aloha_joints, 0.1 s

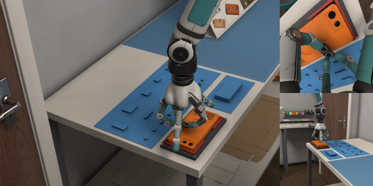R joints -34 46 110 0 24 23, 460 272 46, 0 0 -100, 98 20 0, 34, tips 0 -24 132, 109 -35 133, 15 20 132, -15 20 132, -110 -36 132. Torso joints 818. Base. Camera -211 1068 874, 60 -57 -57, -72 -69 -6
[-0.597, 0.800, 1.919, -0.006, 0.422, 0.397, 0.21, 0.000, -0.024, 0.132, 0.109, -0.035, 0.133, 0.015, 0.020, 0.132, -0.015, 0.020, 0.132, -0.110, -0.036, 0.132, 0.818, 0.000, 0.000, 0.000]

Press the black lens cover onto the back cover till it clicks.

[-0.675, 0.794, 1.950, -0.006, 0.396, 0.483, 0.20, 0.000, -0.023, 0.132, 0.109, -0.035, 0.133, 0.014, 0.019, 0.131, -0.014, 0.019, 0.131, -0.109, -0.036, 0.133, 0.818, 0.000, 0.000, 0.000]
